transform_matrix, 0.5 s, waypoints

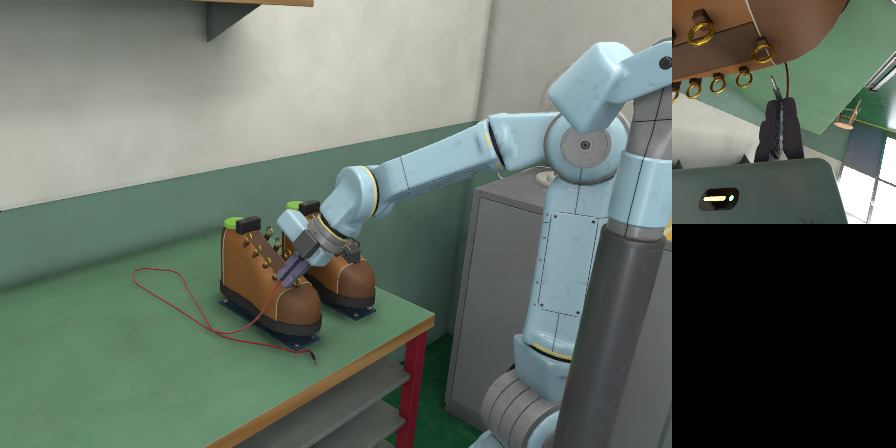R 443 147 141, 43 44 -79, -88 0 -48, 5. Base. Camera -193 708 563, 64 -68 -36, -71 -70 5
matrix: 0.206 -0.880 0.428 0.443 -0.900 0.002 0.436 0.147 -0.384 -0.475 -0.792 0.141; gripper: 0.005
base: 0.000 0.000 0.000

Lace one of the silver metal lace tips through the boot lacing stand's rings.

matrix: 0.239 -0.876 0.420 0.450 -0.877 -0.008 0.481 0.145 -0.418 -0.483 -0.769 0.132; gripper: 0.000
